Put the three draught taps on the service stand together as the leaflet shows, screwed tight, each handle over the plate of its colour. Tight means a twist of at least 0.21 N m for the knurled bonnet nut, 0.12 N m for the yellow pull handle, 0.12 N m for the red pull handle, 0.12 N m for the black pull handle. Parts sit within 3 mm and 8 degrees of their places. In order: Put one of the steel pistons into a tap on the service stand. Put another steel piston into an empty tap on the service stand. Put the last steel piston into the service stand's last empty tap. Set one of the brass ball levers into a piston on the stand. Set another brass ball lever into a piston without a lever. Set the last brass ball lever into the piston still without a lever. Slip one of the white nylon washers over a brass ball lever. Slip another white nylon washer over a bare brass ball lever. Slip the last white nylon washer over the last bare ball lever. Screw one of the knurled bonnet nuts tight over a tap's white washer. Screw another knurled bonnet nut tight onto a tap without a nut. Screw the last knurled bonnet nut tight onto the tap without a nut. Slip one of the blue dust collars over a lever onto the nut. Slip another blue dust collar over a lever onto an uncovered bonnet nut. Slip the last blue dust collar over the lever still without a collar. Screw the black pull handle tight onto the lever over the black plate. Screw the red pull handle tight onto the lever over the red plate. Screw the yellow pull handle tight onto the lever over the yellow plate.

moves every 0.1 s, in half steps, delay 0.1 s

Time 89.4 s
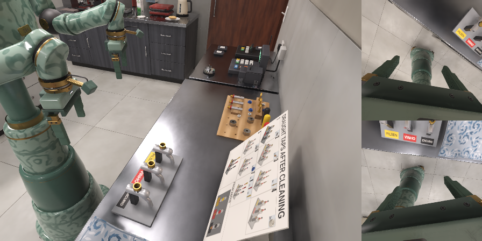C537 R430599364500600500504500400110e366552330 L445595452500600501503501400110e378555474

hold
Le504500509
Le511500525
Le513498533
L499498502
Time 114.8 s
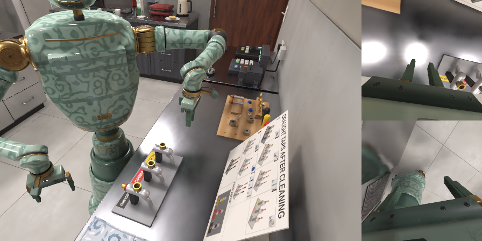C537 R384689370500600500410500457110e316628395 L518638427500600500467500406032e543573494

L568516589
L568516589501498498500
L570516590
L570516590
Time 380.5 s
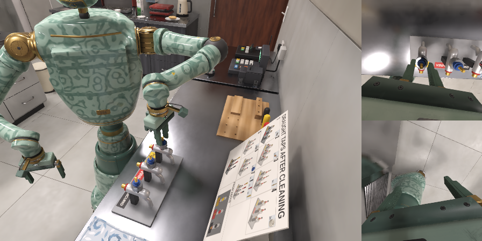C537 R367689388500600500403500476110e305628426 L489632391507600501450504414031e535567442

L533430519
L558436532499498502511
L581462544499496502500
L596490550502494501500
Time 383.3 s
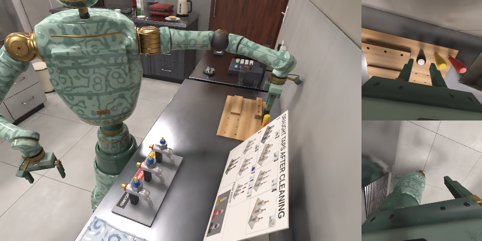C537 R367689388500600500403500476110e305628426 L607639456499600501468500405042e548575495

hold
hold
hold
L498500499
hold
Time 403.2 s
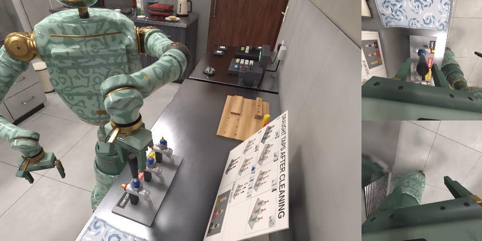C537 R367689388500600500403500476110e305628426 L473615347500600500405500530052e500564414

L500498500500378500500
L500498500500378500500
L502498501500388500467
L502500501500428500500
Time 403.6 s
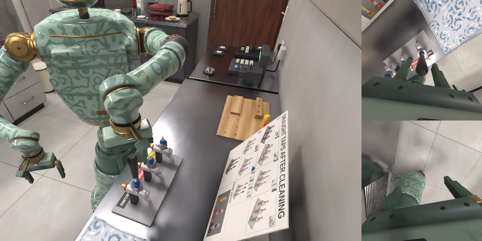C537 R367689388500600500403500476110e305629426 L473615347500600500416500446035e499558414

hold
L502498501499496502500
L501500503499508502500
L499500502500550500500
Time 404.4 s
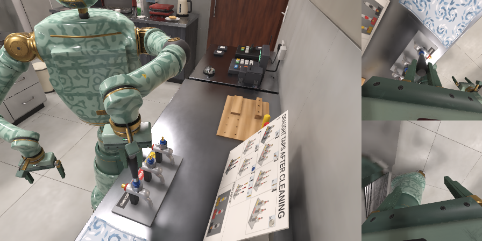C537 R367689388500600500403500476110e305629426 L473615347500600500400500500026e500561414

L501500503500622500500
L502500504500624500500
L503500502502622501500
L503500502500622500500
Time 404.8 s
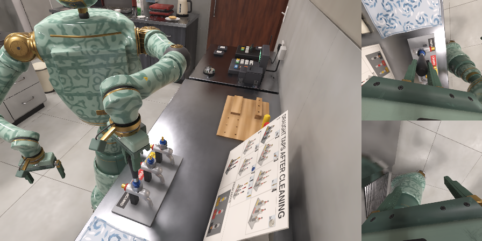C537 R367689388500600500403500476110e305628426 L472615347500600500438500578026e500566413

L503500502500622500500
L503500502500622500500
L503500502500622500500e498516499
L504498500500622500500
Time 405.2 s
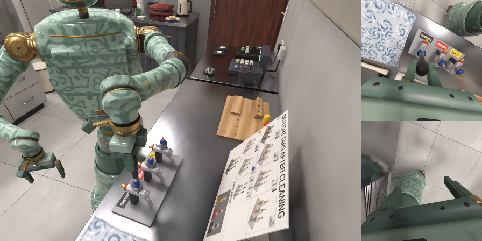C537 R367689388500600500403500476110e305628426 L472615347500600500533500594026e499572413

L504498500500622500500
L504498500500622500500
L503498499500622500500
L503498499500622500500
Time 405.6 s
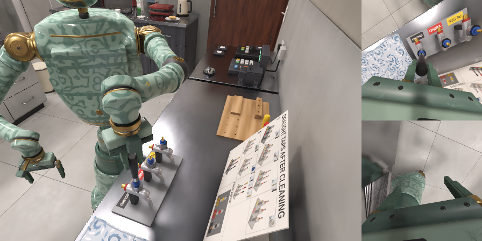C537 R367689388500600500403500476110e305628426 L473615347500600500595500533026e498577412

L503498499500622500500
L503498499500622500500
L500498500500622500500
L500498500499622502500
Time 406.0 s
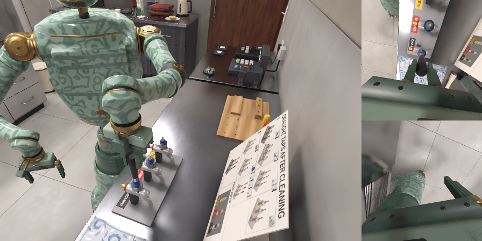C537 R367689388500600500403500476110e305628426 L473615347500600500584500446026e496582412

L500498500499614502500
L500498500500572500500
hold
hold
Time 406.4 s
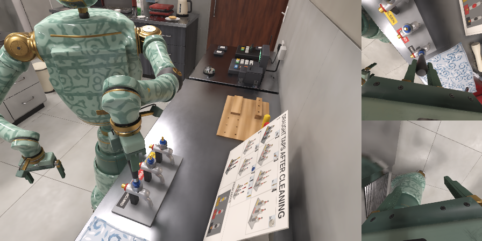C537 R367689388500600500403500476110e305628426 L473615347500600500544500410026e494584411

hold
hold
L500498500500500500514
L500498500500500500512
hold
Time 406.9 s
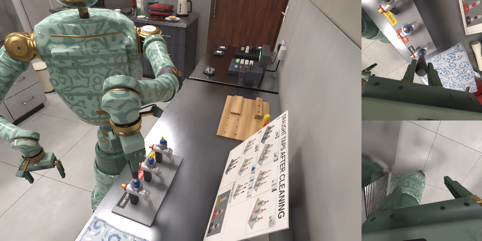C537 R367689388500600500403500476110e305628426 L473615347500600500545500410040e494584411

L499500502
L499500502500492500514
L499500502500450500500
L500498500500406500500
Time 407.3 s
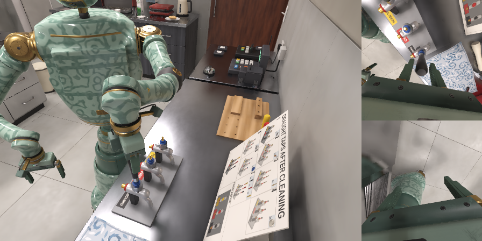C537 R367689388500600500403500476110e305628426 L473615347500600500550500413052e494584411

L502498501500384500500
L501498503500378500500
L501498503500376500500
L500500500500378500500
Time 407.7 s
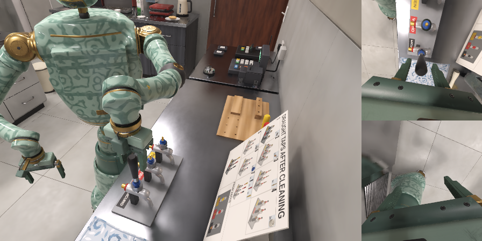C537 R367689388500600500403500476110e305628426 L473615347500600500595500469052e497580412

L500500500500378500500
L500498500500378500500
L500498500500380500500
L499498502500380500500
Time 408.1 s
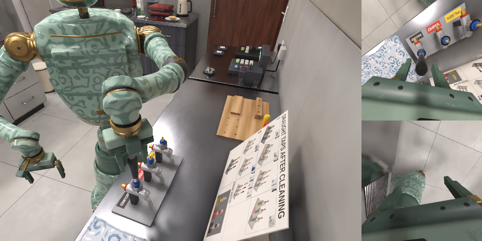C537 R367689388500600500403500476110e305628426 L473615347500600500576500565052e499574412

L501498503500378500500
L502498501500378500500
L502498501500378500500
L499498502500378500500
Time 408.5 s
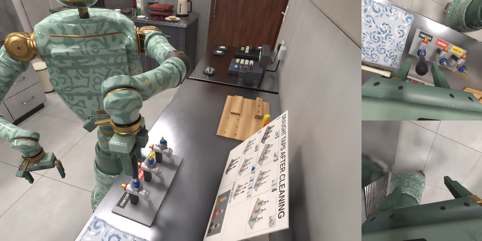C537 R367689388500600500403500476110e305628426 L473615347500600500497500600052e500569413

L500498500500378500500
L500500500502378501500
L499498502500380500500
L499498502500380500500
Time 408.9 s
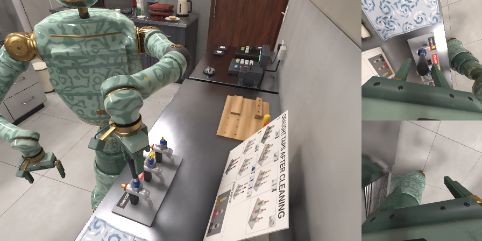C537 R367689388500600500403500476110e305628426 L473616347500600500420500560052e500565413

L499498502500378500500
L500498500500378500500
L500498500500378500500e493470503
L502500501500388500467
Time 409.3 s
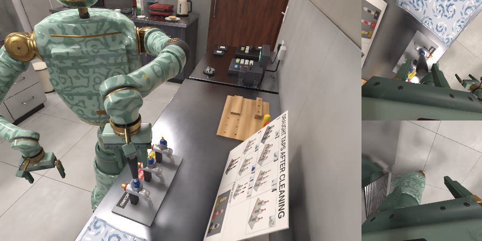C537 R367689388500600500403500476110e305628426 L473615347500600500401500485052e499561414

L502498501500428500500
hold
L501498503499496502500
L501498503499508502500
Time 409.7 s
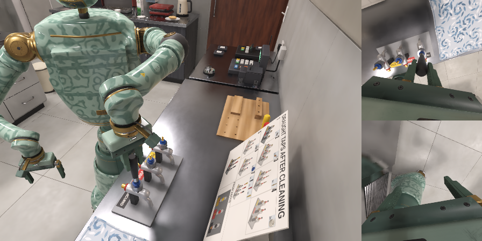C537 R367689388500600500403500476110e305629426 L473615347500600501423501436026e498558414

L499498502500550500491
L501498503500596500500
L501498503499620502500
L501498503500624500500
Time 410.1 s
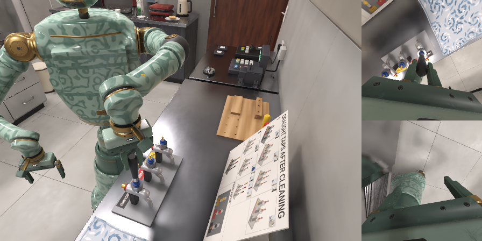C537 R367689388500600500403500476110e305629426 L473615347500600500406500466026e499560414

L501498503500622500500
L502498504500622500500
L502498504500622500500e504520500
L503498502502622501500
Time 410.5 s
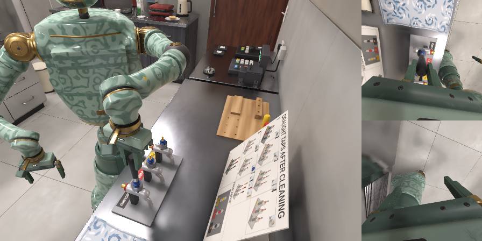C537 R367689388500600500403500476110e305629426 L472615347500600500422500563026e500566413

L503498502502622501500
L503498502500622500500
L503498502500622500500
L503498502500622500500
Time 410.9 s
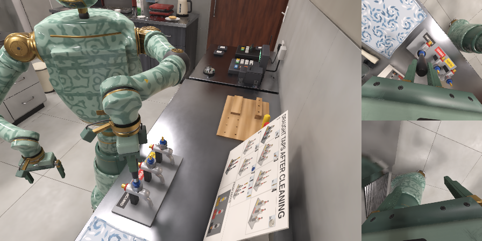C537 R367689388500600500403500476110e305629426 L472615347500600500501500600026e499572413

L503498502500620500500
L504498500500620500500
L504498500500622500500
L504498500500622500500
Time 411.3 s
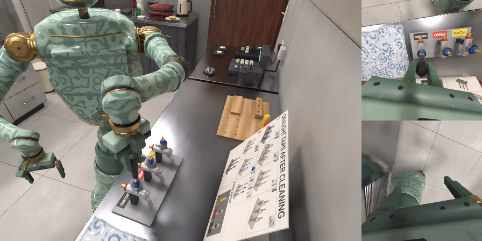C537 R367689388500600500403500476110e305629426 L472616347500600500571500571026e499576412

L503498499500622500500
L503498499500622500500
L503498499500622500500
L502498501500622500500
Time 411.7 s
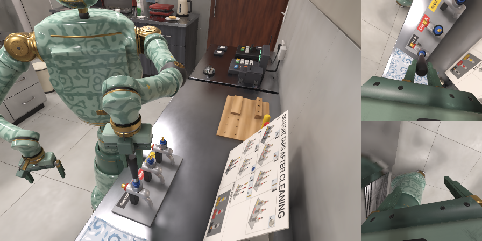C537 R367689388500600500403500476110e305629426 L473616347500600500597500477026e496581412

L500498500500622500500
L500498500500614500500
L500498500499572502500
hold
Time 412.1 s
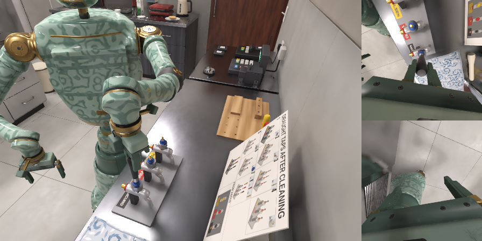C537 R367689388500600500403500476110e305629426 L473616347500600500549500413026e494585411

L499498502500504500500
hold
hold
hold
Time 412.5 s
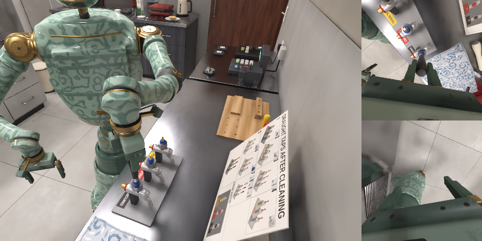C537 R367689388500600500403500476110e305629426 L473616347500600500544500410026e494585411

hold
hold
L497496501
hold
hold
L499496502502500501514
L499496502502500501512
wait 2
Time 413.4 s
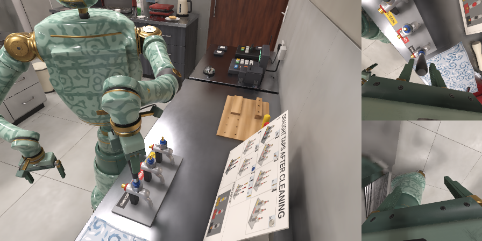C537 R367689388500600500403500476110e305629426 L473615347500600501544500410038e493585411

L500500500500474500514
L500500500500426500500
L502498501500392500500
L502498501498382499500
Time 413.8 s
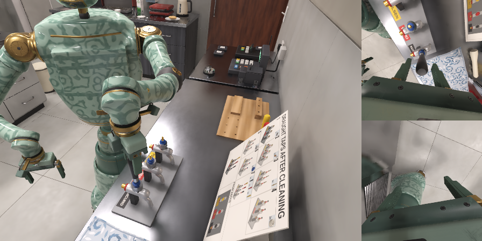C537 R367689388500600500403500476110e305629426 L473615347500600501565501424052e494583411

L499500502500380500500
L499498502500380500500
L500498500500380500500
L500498500500380500500
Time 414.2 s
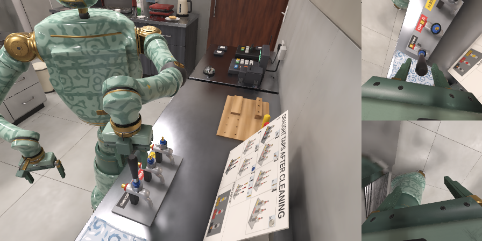C537 R367689388500600500403500476110e305629426 L473615347500600500599500512052e498578412

L502498501500380500500
L501500503500382500500
L499498502502380501500
L500498500502380501500
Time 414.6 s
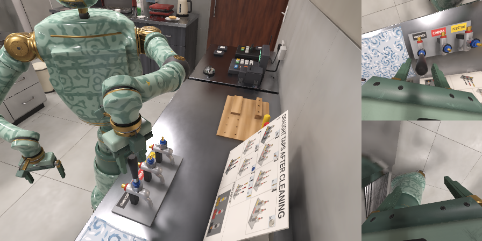C537 R367689388500600500403500476110e305629426 L473615347500600500563500578052e499574413

L500498500500380500500
L500498500500382500500
L499498502500380500500
L499498502500380500500
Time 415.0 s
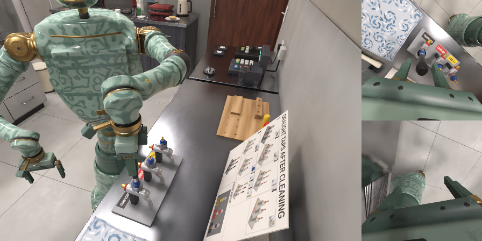C537 R367689388500600500403500476110e305629426 L473615347500600500469500595052e500568413

L499500502502380501500
L502500501502380501500
L500498500500380500500e496470502
L499498502500380500500
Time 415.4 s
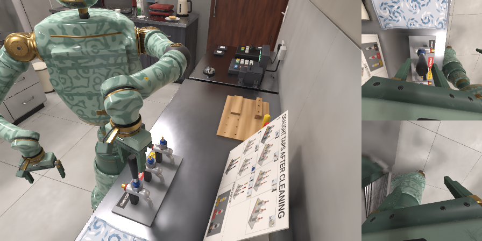C537 R367689388500600500403500476110e305629426 L473616347500600500411500546052e500565413

L499498502500382500500
L502498501500380500500
L500498500500380500500
L500498500500380500500
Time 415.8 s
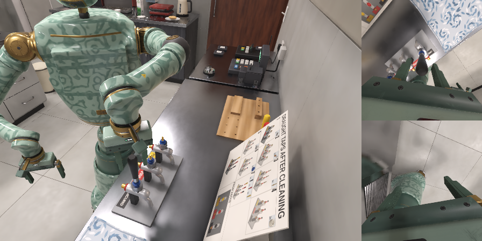C537 R367689388500600500403500476110e305628426 L473615347500600500413500450052e499558414

Re501500498 L500498500500380500500e489472503
L499500502500380500500e493482503
L499498502500408500500
L502498501500454500500
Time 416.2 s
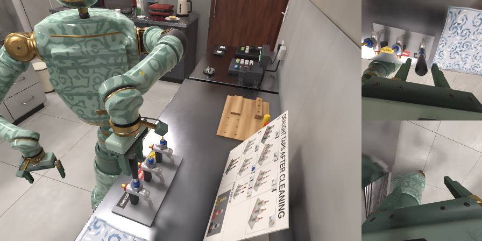C537 R367689388500600500403500476110e305628426 L472616347500600501482501402052e497555414

L502498501
hold
hold
hold
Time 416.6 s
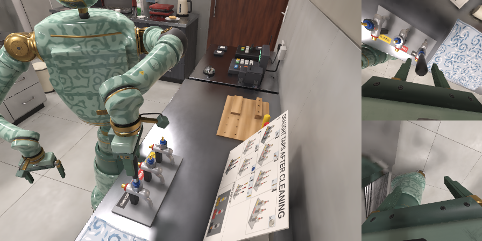C537 R367689388500600500403500476110e305628426 L473616347500600500493500400052e497554414

L500500500500500500467
hold
L499498502
hold
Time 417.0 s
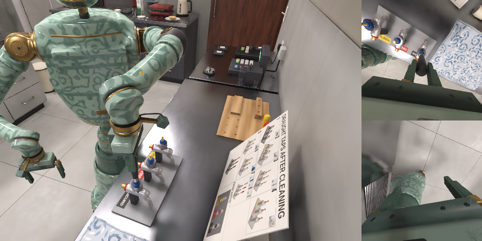C537 R367689388500600500403500476110e305628426 L473616347500600500493500400026e497554414

L500498500500508500500
L499498502500550500491
L499498502500594500500
L499498502500616500500
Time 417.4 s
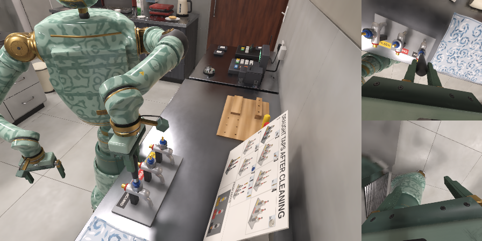C537 R367689388500600500403500476110e305628426 L473616347500600500459500409026e498556414

L499498502502618501500
L499498502502620501500
L499498502500620500500
L501498503500620500500
